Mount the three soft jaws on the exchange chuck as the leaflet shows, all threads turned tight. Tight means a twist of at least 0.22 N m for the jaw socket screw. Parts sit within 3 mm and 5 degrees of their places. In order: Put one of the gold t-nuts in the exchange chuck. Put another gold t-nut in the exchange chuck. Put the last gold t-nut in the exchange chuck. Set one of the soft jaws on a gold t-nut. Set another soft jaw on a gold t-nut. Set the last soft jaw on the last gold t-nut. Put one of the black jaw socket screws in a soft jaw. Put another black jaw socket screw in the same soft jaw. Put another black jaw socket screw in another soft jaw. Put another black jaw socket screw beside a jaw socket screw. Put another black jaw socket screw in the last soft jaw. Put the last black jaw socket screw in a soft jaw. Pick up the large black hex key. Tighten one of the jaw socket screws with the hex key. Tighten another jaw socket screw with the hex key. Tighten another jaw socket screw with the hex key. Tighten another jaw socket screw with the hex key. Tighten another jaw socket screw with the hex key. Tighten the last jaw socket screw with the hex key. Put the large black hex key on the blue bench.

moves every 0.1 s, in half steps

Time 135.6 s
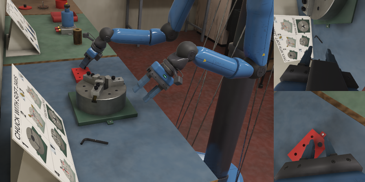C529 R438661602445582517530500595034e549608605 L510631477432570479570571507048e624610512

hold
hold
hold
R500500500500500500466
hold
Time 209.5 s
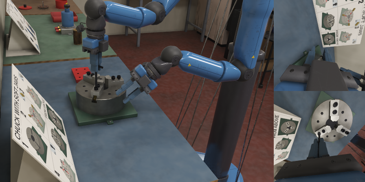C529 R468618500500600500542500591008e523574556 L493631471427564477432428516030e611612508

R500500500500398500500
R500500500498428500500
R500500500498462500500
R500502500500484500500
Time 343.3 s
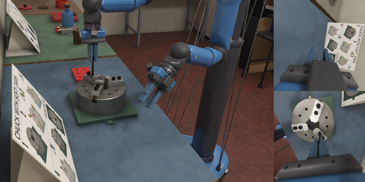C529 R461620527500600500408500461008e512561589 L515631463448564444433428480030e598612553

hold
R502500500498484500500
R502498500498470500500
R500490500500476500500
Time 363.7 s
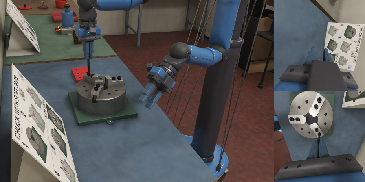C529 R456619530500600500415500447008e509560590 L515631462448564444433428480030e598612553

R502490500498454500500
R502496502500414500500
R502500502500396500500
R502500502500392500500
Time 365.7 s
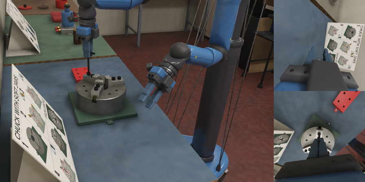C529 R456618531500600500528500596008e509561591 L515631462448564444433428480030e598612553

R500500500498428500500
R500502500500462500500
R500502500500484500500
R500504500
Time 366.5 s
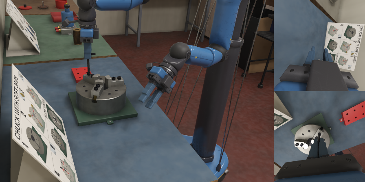C529 R456619531500600500492500600008e509561591 L515631462448564444433428480030e598612553

hold
R500500502500548500500
R502502502500594500500
R502502502500608500500
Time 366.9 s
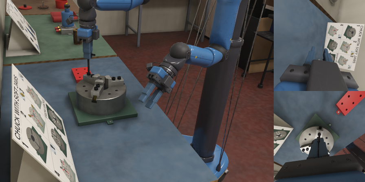C529 R456619531500600500537500593008e509561591 L515631462448564444433428480030e598612553

R502502502500610500500
R502502502500610500500
R502502500500610500500
R502500500500612498500
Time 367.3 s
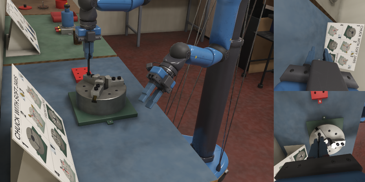C529 R456620531499600500594501534008e510562591 L515631462448564444433428480030e598612553

R502500500500610498500
R504500500500610500500
R504500500500610500500
R502500498500610498500
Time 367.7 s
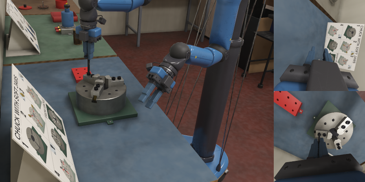C529 R457620531500600500588500452008e510563591 L515631462448564444433428480030e598612553

R502500498500610498500
R502500498500610500500
R502500498500612500500
R500500498498610500500
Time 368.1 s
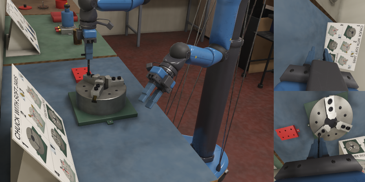C529 R457620531500600500522501402008e510561591 L515631462448564444433428480030e598612553

R500500498498610500500
R500500498498610500500
R500500498500610500500
R498500498500610498500
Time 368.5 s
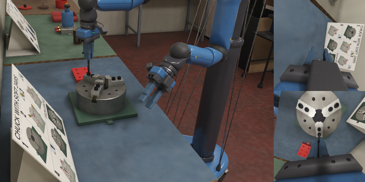C529 R457620530500600500442500419008e510561590 L515631463448564444433428480030e598612553

R498500498498604500500
R500496500498564500500
R500494500500522500500
R500488498
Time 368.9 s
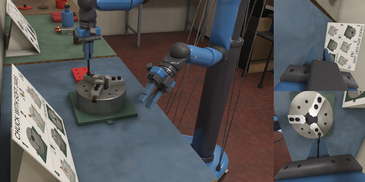C529 R456619530500600500415500447008e509560590 L515631462448564444433428480030e598612553

R500484500500492500500
R502490500498454500500
R502500502500414500500
R502500502500394500500
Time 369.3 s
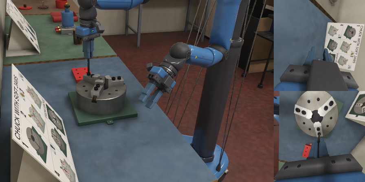C529 R457618530500600500438500421008e509560590 L515631462448564444433428480030e598612553

R502498502500392500500
R502500502500392500500
R502498502500392500500
R500498502500392500500
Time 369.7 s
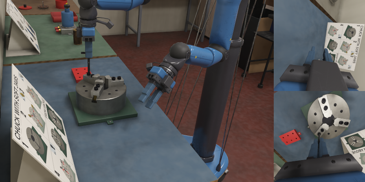C529 R457618531500600500526500403008e510561591 L515631462448564444433428480030e598612553

R500498504500392500500
R500500504500392500500
R500500502500392502500
R498500502500392502500
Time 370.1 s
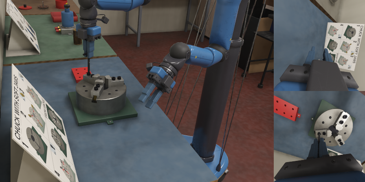C529 R457618531500600500589500454008e510562591 L515631462448564444433428480030e598612553

R500500502500392500500
R498498502500392500500
R498498500500392500500
R498498500500392500500
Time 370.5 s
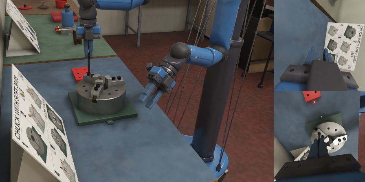C529 R456618531500600500594500535008e509562591 L515631462448564444433428480030e598612553

R498500500500394502500
R498500500500392502500
R500498500500390500500
R500498500500392500500
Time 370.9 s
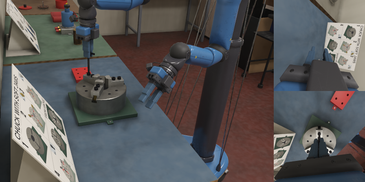C529 R456618531500600500538500593008e509561591 L515631462448564444433428480030e598612553

R498500500500398500500
R498500498500428500500
R500500498500462500500
R500502500500484500500
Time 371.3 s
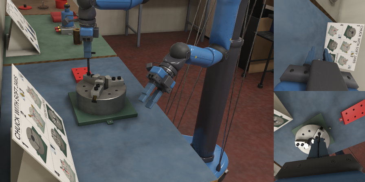C529 R456618531500600500492500600008e509560591 L515631462448564444433428480030e598612553

R500504500
R500506500
R500506500
hold
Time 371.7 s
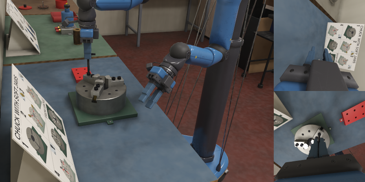C529 R456620531500600500492500600008e509560591 L515631462448564444433428480030e598612553

hold
hold
R502500502500548502500
R502502502500596502500
R502502502500610500500
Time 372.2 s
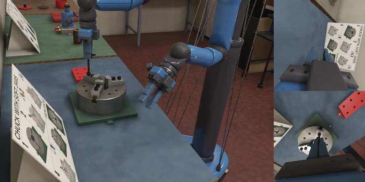C529 R456620531499600500528500596008e509561591 L515631462448564444433428480030e598612553

R502502502500610500500
R502500502500612500500
R502500502500612500500
R502500500500612498500
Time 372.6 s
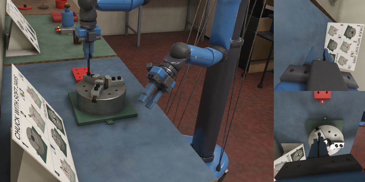C529 R456620531499600500591500542008e510562591 L515631462448564444433428480030e598612553

R502500500500612500500
R504500500498612500500
R502500500498612500500
R502500498500612498500
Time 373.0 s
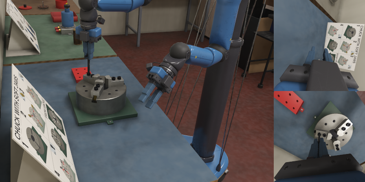C529 R457620531499600500591501459008e510563591 L515631462448564444433428480030e598612553

R502500498500612498500
R502500498500612500500
R502500498500612500500
R500500498498612500500
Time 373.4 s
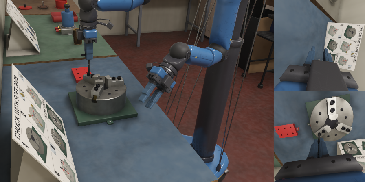C529 R457620531500600500528501404008e510561591 L515631462448564444433428480030e598612553

R500500498498612500500
R500500498498612500500
R500500498500604500500
R500500498500566500500
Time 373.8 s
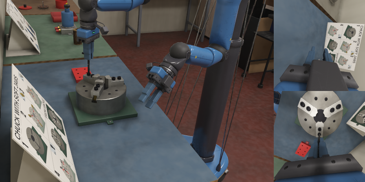C529 R457620531500600500449500414008e509561590 L515631463448564444433428480030e598612553

R500500498498524500500
R500500498498506500500
hold
hold
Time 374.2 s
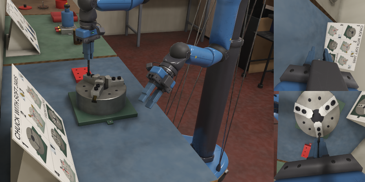C529 R457620531500600500440500420008e509560590 L515631463448564444433428480030e598612553

R500500498498484500500 L477494527520508500500
R500498498498470500500 L451486556542518499500
R500492498500478500500 L431478577556526499500
R500484498498486500500 L423474592566532500500
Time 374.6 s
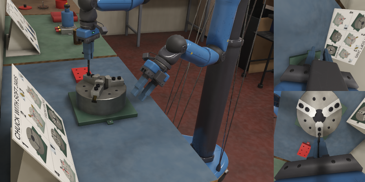C529 R457620531500600500452500412008e509560590 L508629471444574463431433472030e591612545

R502476498496472499500 L420468601571534501500
R502468500490452497500 L420464601571534503500
R502456504469446496500 L427460598569534508500
R505446505451450492500 L433456597568532512500
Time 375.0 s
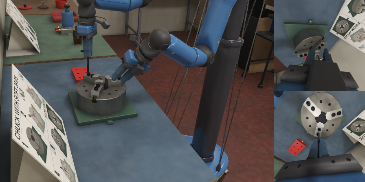C529 R456614530503599489481490402008e509566594 L487622494440576525422452459030e576608531

R512472517444452491500 L432454599568530514500
R506478515439450493500 L425454598568530516500
R501490512435452498500 L429458581562528515500
R499498510434456502500 L441466562552522514500
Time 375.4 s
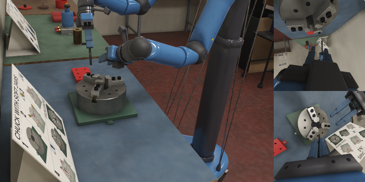C529 R458608533518585450515448416008e508579609 L473612514444546569417465456030e565603524

R501506512432460506500 L464478539533512510500
R506510515429464511500 L488488518515504504500
R508510517433470514500
R504508516441478515500
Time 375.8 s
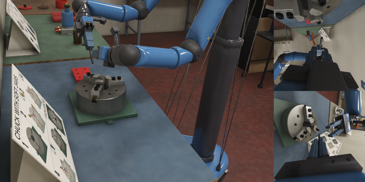C529 R458610535531553421539417460008e509588621 L468609520447533578416468456030e561602523

R501506510461488511500
R499504504484496504500
hold
R502502498500500500500
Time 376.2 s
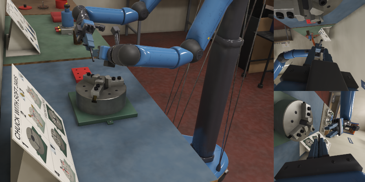C529 R458611537533539414545413477008e510589624 L468609520447533578416468456030e562602523

hold
hold
hold
hold
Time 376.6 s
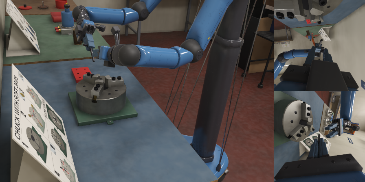C529 R458611536533539414545413477008e510589624 L468609520447533578416468456030e562602523

hold
L490504513500502500500
L479508529
L476510535502502498500
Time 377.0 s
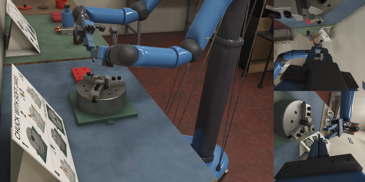C529 R458611536533539414545413477008e510589624 L466610522447533579416468457030e560601524

L476508533502502498500
L479508529
L485508524
L492506515
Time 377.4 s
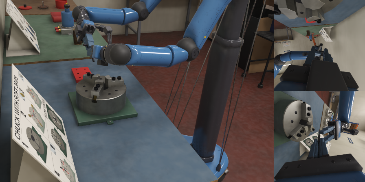C529 R458611537533539414545413477008e510589624 L461613529449533579415470457030e558601525

L499502504500500500500
hold
hold
L500498500500500500470
hold
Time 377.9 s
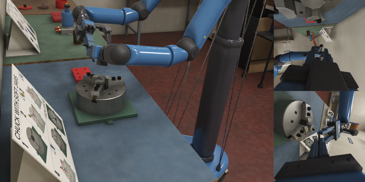C529 R458611536533539414545413477008e510589624 L461613530449532579415470457030e558601526

hold
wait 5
R500498500500500500522
hold
hold
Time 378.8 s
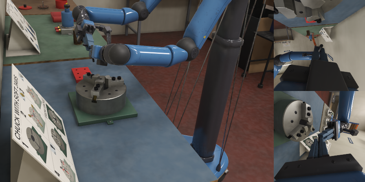C529 R458611536533539414545414477008e510589624 L461613530449532579415470457008e558601526

hold
hold
hold
hold
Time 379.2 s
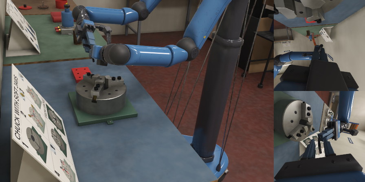C529 R458611536533539414545413477030e510589624 L461613530449533579415470457008e558601526

hold
R497494512
R488484534
R482478553500500502500
